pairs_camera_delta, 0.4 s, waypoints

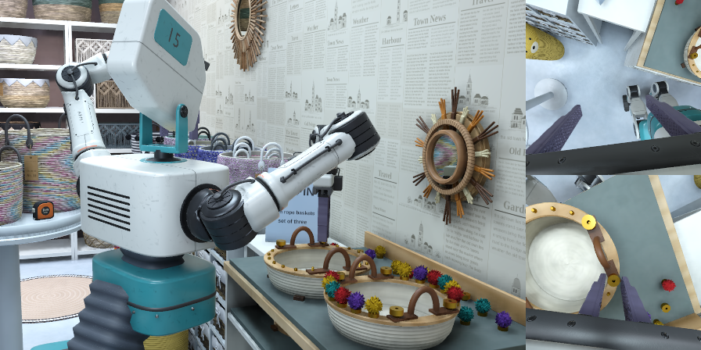R 158 158 1500, -2 99 14, 22 -14 97, 30. L -240 -117 1625, -2 99 14, 70 11 -70, 128. Base. Camera 1274, 2 -99 -14

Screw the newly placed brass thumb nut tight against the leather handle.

R: position x=+0 y=-15 z=-1 rotation rx=+1.0 ry=-52.5 rz=-7.5 | L: position x=+0 y=+0 z=+0 | base forward=+0 left=+0 turn_left=+0.0
